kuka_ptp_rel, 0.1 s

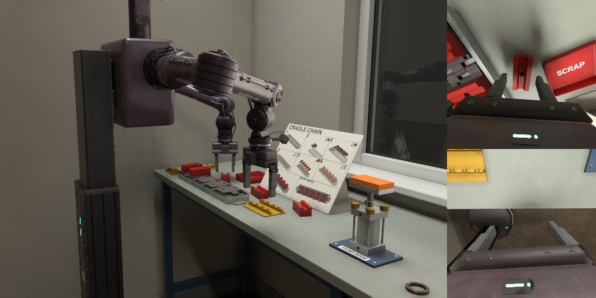R joints 106 98 -121 131 -81 -11 -61, 283 -370 138, -1 0 -100, 7 -100 0, 110. L joints 79 41 -102 86 -70 -7 16, 498 214 58, 0 0 -100, 87 -49 0, 60. Torso joints 789. Base. Camera -405 -1378 471, 48 86 -17, 87 -49 0

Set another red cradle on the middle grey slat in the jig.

L: PTP_REL {A1 -0.57, A2 -0.42, A3 -0.16, A4 -0.81, A5 0.57, A6 -0.16, A7 -0.13}
